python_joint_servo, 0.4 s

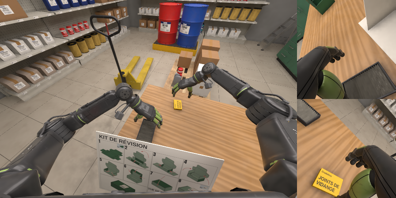R joints 71 39 -71 58 108 -72 -68, 580 -231 912, -1 0 -100, 19 98 -1, 84, tips 15 -3 124, 21 96 125, 4 96 125, -13 97 122, -28 98 106. L joints 52 26 -59 104 83 -79 -40, 377 0 913, -1 0 -100, 27 96 0, 96, tips 15 19 119, 21 -113 120, 4 -113 121, -13 -114 118, -28 -111 98. Torso joints 447. Base. Head -1 48. Camera 103 -3 1414, 67 -1 -74, -2 -100 0
right.servo_j([1.242, 0.676, -1.246, 1.013, 1.882, -1.251, -1.182])
right.gripper.move(0.084)
right.move_thumb(0.015, -0.003, 0.124)
right.move_index(0.021, 0.096, 0.125)
right.move_middle(0.004, 0.096, 0.125)
right.move_ring(-0.013, 0.097, 0.122)
right.move_little(-0.028, 0.098, 0.106)
left.servo_j([0.910, 0.453, -1.038, 1.811, 1.447, -1.381, -0.700])
left.gripper.move(0.096)
left.move_thumb(0.015, 0.019, 0.119)
left.move_index(0.021, -0.113, 0.120)
left.move_middle(0.004, -0.113, 0.121)
left.move_ring(-0.013, -0.114, 0.118)
left.move_little(-0.028, -0.111, 0.098)
torso.move(0.447)
base.move(0.000, 0.000, 0.000)
head.move(-0.017, 0.837)

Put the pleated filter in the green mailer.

right.servo_j([1.209, 0.646, -1.240, 0.960, 1.878, -1.238, -1.232])
right.move_index(0.021, 0.097, 0.125)
left.servo_j([0.868, 0.462, -1.050, 1.788, 1.432, -1.349, -0.756])
left.move_index(0.021, -0.112, 0.120)
